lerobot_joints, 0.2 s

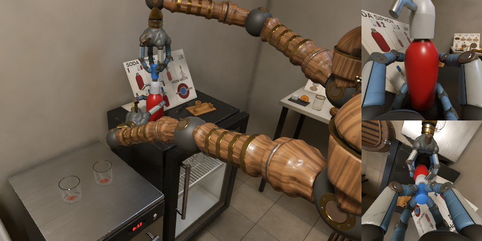R joints 42 103 -87 71 101 -97 66, 814 -340 299, 0 0 -100, 80 -60 0, 29, tips 0 -23 178, 24 -1 179, -1 26 179, -25 0 178. L joints -34 75 125 29 -21 -84 15, 813 -335 92, 0 -100 0, -70 0 71, 111, tips 0 66 178, 66 -1 179, 2 -65 179, -65 1 178. Torso joints 332. Base. Camera 213 626 724, 37 -77 -52, -89 -46 6
{"right_j1.pos": 42.2, "right_j2.pos": 102.7, "right_j3.pos": -87.1, "right_j4.pos": 70.6, "right_j5.pos": 100.9, "right_j6.pos": -96.6, "right_j7.pos": 66.3, "right_grip.pos": 15, "right_thumb_x.pos": 0.0, "right_thumb_y.pos": -23.2, "right_thumb_z.pos": 178.5, "right_index_x.pos": 23.7, "right_index_y.pos": -0.5, "right_index_z.pos": 178.9, "right_middle_x.pos": -1.0, "right_middle_y.pos": 25.8, "right_middle_z.pos": 178.8, "right_ring_x.pos": -25.1, "right_ring_y.pos": -0.5, "right_ring_z.pos": 178.4, "left_j1.pos": -34.3, "left_j2.pos": 74.7, "left_j3.pos": 125.0, "left_j4.pos": 29.2, "left_j5.pos": -20.8, "left_j6.pos": -84.4, "left_j7.pos": 15.1, "left_grip.pos": 57, "left_thumb_x.pos": 0.0, "left_thumb_y.pos": 65.8, "left_thumb_z.pos": 178.1, "left_index_x.pos": 65.7, "left_index_y.pos": -0.6, "left_index_z.pos": 178.6, "left_middle_x.pos": 1.9, "left_middle_y.pos": -64.5, "left_middle_z.pos": 178.5, "left_ring_x.pos": -64.6, "left_ring_y.pos": 1.2, "left_ring_z.pos": 178.0, "t1.pos": 331.8, "forward.pos": 0.0, "left.pos": 0.0, "turn_left.pos": 0.0}

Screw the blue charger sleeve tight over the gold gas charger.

{"right_j1.pos": 42.1, "right_j2.pos": 103.2, "right_j3.pos": -88.0, "right_j4.pos": 70.3, "right_j5.pos": 101.7, "right_j6.pos": -96.0, "right_j7.pos": 73.0, "right_grip.pos": 16, "right_thumb_x.pos": 0.0, "right_thumb_y.pos": -23.5, "right_thumb_z.pos": 178.5, "right_index_x.pos": 24.3, "right_index_y.pos": -0.2, "right_index_z.pos": 178.7, "right_middle_x.pos": -1.0, "right_middle_y.pos": 27.8, "right_middle_z.pos": 178.8, "right_ring_x.pos": -25.7, "right_ring_y.pos": -0.2, "right_ring_z.pos": 178.2, "left_j1.pos": -34.2, "left_j2.pos": 74.6, "left_j3.pos": 124.9, "left_j4.pos": 29.0, "left_j5.pos": -20.7, "left_j6.pos": -84.2, "left_j7.pos": 14.5, "left_grip.pos": 49, "left_thumb_x.pos": 2.0, "left_thumb_y.pos": 38.5, "left_thumb_z.pos": 172.0, "left_index_x.pos": 24.9, "left_index_y.pos": 19.4, "left_index_z.pos": 163.8, "left_middle_x.pos": -20.7, "left_middle_y.pos": -25.7, "left_middle_z.pos": 164.6, "left_ring_x.pos": -28.2, "left_ring_y.pos": -20.1, "left_ring_z.pos": 165.9, "t1.pos": 331.6, "forward.pos": 0.0, "left.pos": 0.0, "turn_left.pos": 0.0}
